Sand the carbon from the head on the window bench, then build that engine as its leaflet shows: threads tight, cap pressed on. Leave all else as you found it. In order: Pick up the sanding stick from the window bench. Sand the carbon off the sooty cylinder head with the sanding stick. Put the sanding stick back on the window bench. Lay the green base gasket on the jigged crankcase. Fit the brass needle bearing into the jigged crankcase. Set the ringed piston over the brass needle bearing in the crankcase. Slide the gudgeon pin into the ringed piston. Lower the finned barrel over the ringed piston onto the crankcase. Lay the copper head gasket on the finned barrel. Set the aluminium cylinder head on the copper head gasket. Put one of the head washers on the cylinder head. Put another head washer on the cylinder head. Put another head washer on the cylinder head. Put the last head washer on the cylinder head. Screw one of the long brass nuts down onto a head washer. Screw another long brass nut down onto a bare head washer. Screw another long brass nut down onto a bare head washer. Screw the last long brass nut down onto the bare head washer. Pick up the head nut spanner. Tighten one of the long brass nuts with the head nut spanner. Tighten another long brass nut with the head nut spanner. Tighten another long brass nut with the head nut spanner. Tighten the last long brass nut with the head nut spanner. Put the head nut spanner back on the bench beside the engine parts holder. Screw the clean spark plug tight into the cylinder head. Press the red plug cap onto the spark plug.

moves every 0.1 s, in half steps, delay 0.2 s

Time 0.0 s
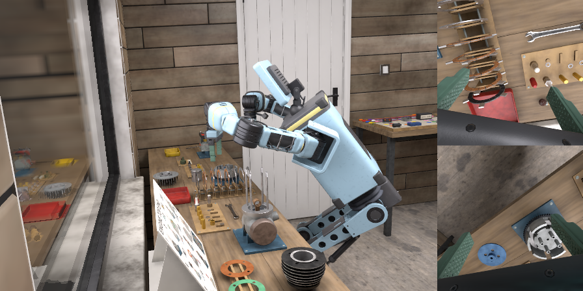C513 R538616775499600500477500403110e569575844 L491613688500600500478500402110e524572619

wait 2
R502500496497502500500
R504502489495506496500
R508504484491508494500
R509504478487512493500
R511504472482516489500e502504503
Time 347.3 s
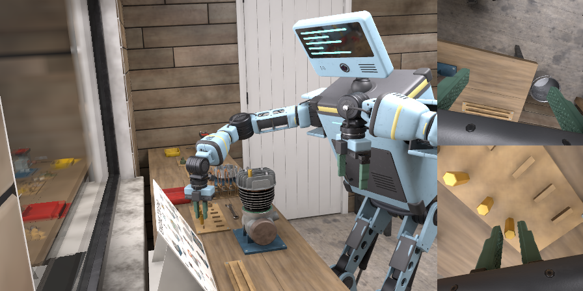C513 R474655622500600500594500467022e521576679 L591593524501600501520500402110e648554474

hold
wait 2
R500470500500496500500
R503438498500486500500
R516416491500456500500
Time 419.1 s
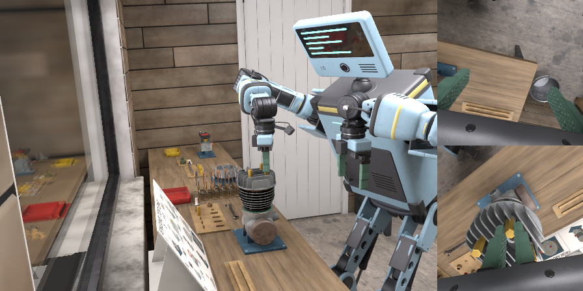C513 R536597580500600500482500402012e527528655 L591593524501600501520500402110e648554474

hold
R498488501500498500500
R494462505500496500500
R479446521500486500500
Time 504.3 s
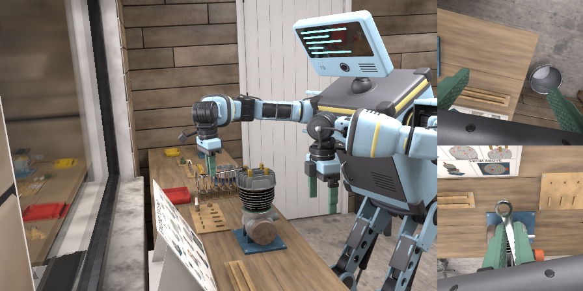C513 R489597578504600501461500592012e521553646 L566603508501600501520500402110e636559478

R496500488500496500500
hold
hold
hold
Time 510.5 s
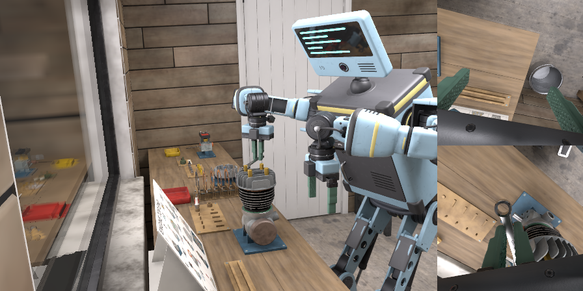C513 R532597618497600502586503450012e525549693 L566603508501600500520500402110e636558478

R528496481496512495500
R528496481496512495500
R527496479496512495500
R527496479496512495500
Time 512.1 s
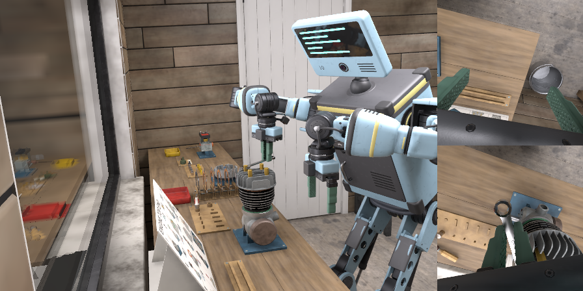C513 R540597613497600503565504424012e523546685 L566603509501600500520500402110e636559478

R505498496500498500500
hold
hold
hold
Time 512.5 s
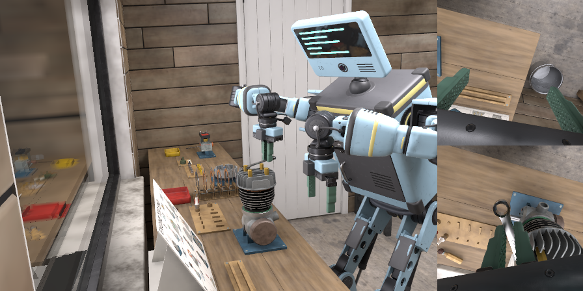C513 R540597612496600503563505423012e523545684 L566603509501600500520500402110e636559478

hold
hold
R503496498496488495500
R501496502494474492500
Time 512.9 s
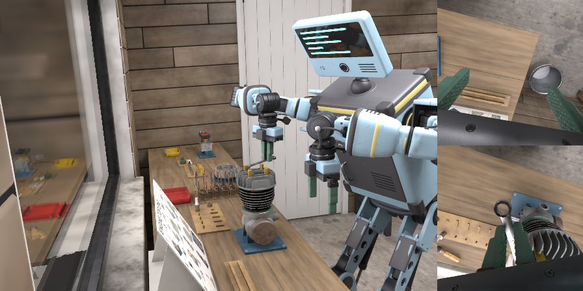C513 R540597612496600503564505424012e523546685 L566603508501600501520500402110e636559478

R501496502495478494500
hold
R505498496
hold
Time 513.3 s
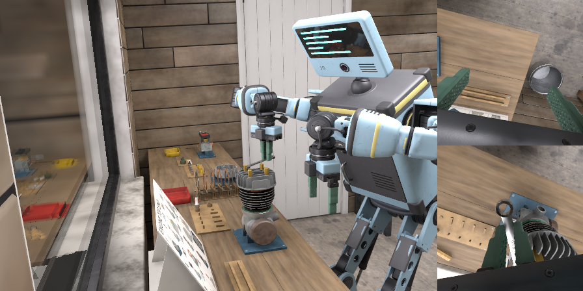C513 R540597613499600501571501430012e524547688 L566603508501600501520500402110e636559478

R506498498
R513498510
R518496524
R518484524
R515470513
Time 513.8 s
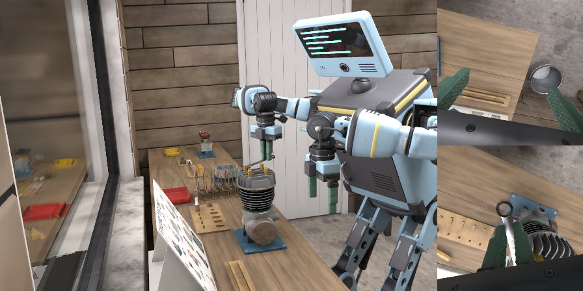C513 R540597614499600501571501430012e524547689 L566603508501600501520500402110e636559478

R521464494500500500500
R535464473500506500500
R558472454500510500500e492458433
R575488440500514500500e492454413
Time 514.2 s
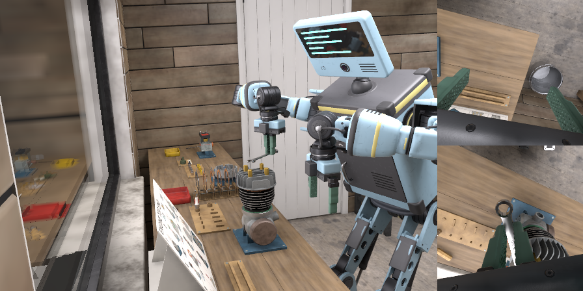C513 R545591617500600500573500432012e525545691 L566603508501600501520500402110e636559478

R573508444500514500500
R556526458499512498500
R530540477499508498500
R510542493
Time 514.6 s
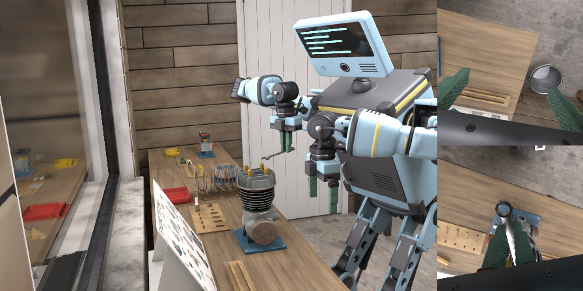C513 R559589606499600501566502425012e523537674 L566603508501600501520500402110e636559478

R502526499
hold
R500500500
hold
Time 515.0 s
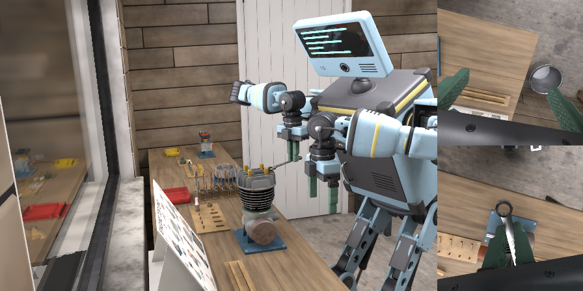C513 R563596603500600501564501423012e522540668 L566603508501600501520500402110e636559478

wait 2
R490504500498500504500
R482506499496502505500
R484504499
R492502496
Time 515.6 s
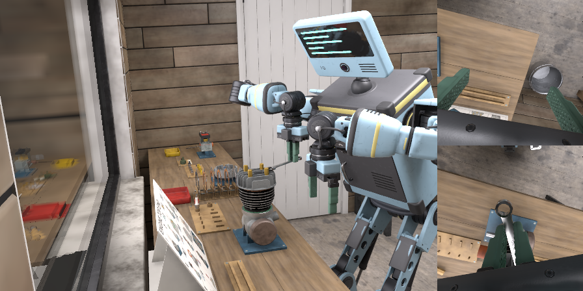C513 R562597603498600500564501423012e522540668 L566603508501600501520500402110e636559478

R500500493
R503498490
R504498489498504501500
R504500489498506501500
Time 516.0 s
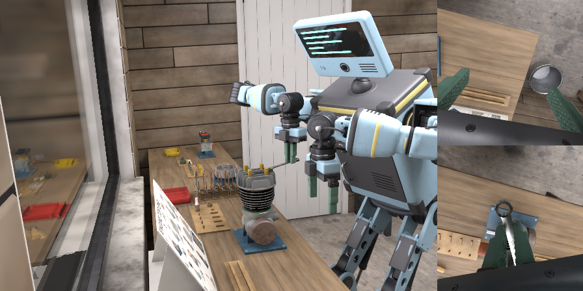C513 R560597602498600499563501422012e522541669 L566603508501600501520500402110e636559478

R504500492
hold
hold
hold
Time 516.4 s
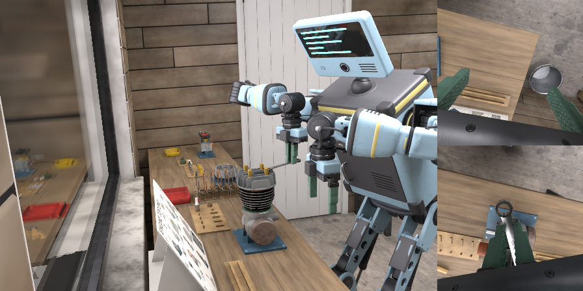C513 R561597601497600499559501420012e522540667 L566603508501600501520500402110e636559478

R501500492500502500500
R499500483500508500500
R500500480500510500500
R501500482499512498500
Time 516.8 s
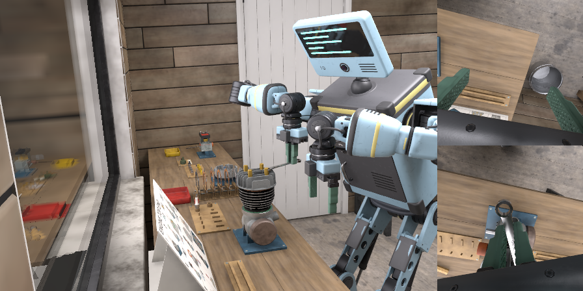C513 R561597599497600499557501418012e522540666 L566603508501600501520500402110e636559478

R511498472499526498500e507484467
R518498458500542500500
R520500450498548501500
R514500446497548500500
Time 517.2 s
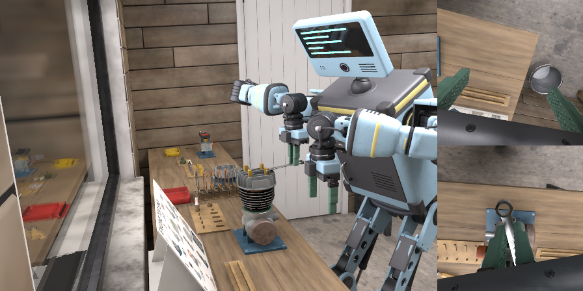C513 R562597594498600500542501409012e522538660 L566603508501600500520500402110e636559478

R509500446499548498500
R505500444499550498500
R499500443497550500500e514490456
R494500442496550498500e517488459
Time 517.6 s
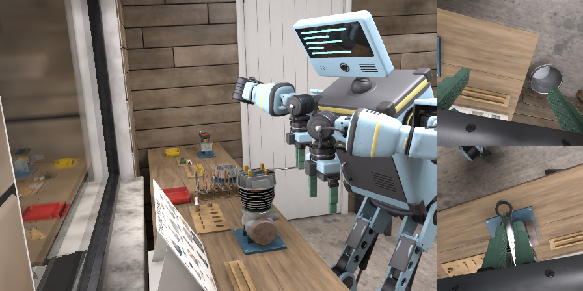C513 R565597583498600501505501400012e525535648 L566603508501600500520500402110e636559478

R486500443496550498500
R482500443496550498500
R476500445497550500500
R470500447497550500500
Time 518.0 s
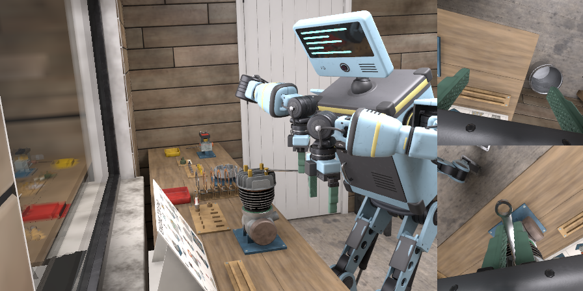C513 R564597572499600502467501406012e528533639 L567603508501600500520500402110e636559478

R464500449496550501500
R462500453496548501500
R471500469496530501500
hold
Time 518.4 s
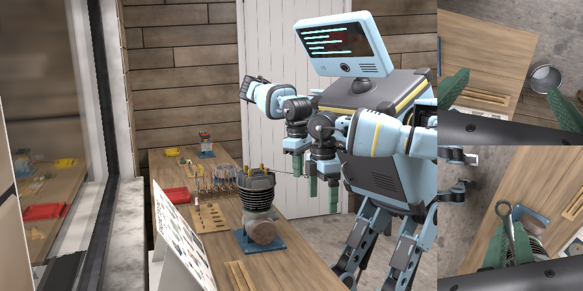C513 R559597562500600502434501425012e531533632 L567603508501600500520500402110e636559478

hold
R491500492497502502500
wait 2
R499500498497492502500e500492507
R506500505497482502500
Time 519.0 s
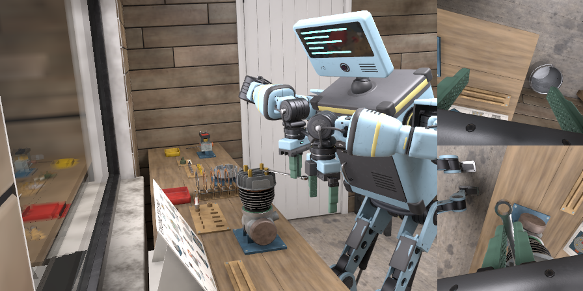C513 R557597560500600502428501431012e531534631 L567603508501600500520500402110e636559478

R506500505
R501500502497490500500
R500500500
hold
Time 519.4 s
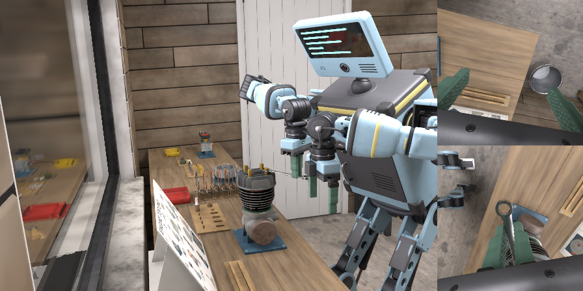C513 R558597561499600501432500427012e531533631 L566603508501600501520500402110e636559478

R500500497
R514500492
R529500488500494500500
R533500500500484500500
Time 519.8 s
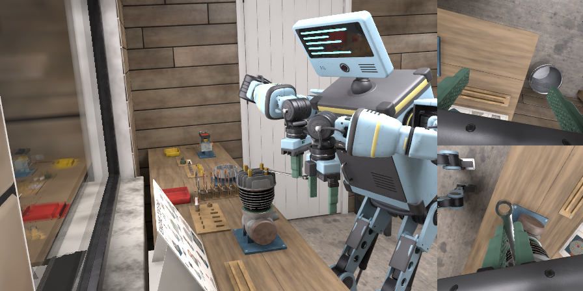C513 R559597561499600500433500426012e531533632 L566603508501600501520500402110e636559478

R532498519500470500500
R534498552500450500500
R533498580500430500500e479500549
R524498597500420500500e474504565
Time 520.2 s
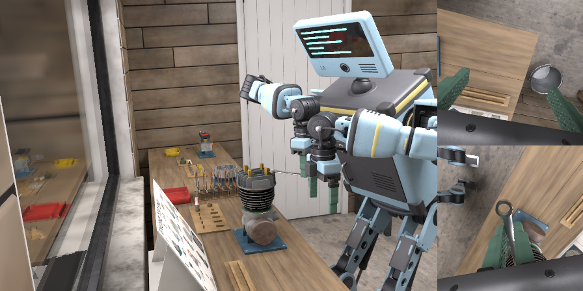C513 R566597562499600500446500416012e532532630 L566603508501600501520500402110e636559478

R512498602502416499500e473508576
R497500598502420499500
R484500588503430500500
R482500569503444500500
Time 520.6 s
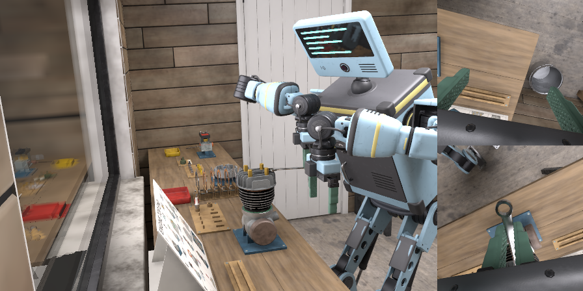C513 R570597583499600499504499400012e527533644 L566603508501600501520500402110e636559478

R485500549503460500500
R491500527500478500500
hold
hold
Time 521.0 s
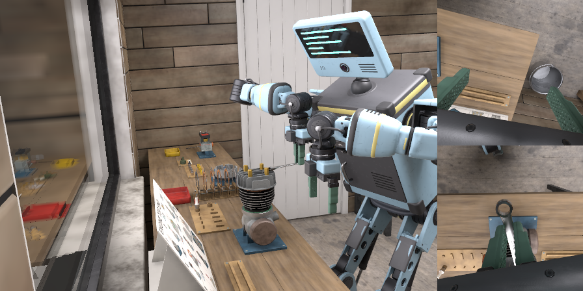C513 R567597597499600500541500409012e523538659 L566603508501600501520500402110e636559478

hold
R495500494501502502500
R490500490501504502500
R490500490
